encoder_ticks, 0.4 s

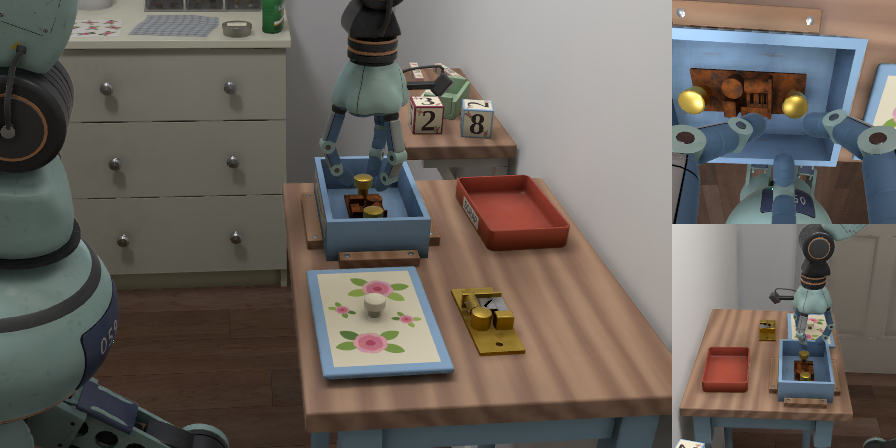R joints -12 3 118 -4 48 124, 369 76 92, 0 -1 -100, -34 -94 1, 33, tips 0 -24 146, 22 12 147, -21 12 147. Torso joints 149. Base. Camera 346 -911 541, -1 88 -47, 100 3 2
1911,2088,3385,2003,2592,3460,33,0,-24,146,22,12,147,-21,12,147,149,0,0,2048

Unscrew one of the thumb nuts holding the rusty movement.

1785,2124,3351,1977,2594,3910,34,0,-24,145,22,12,147,-21,12,147,149,0,0,2048
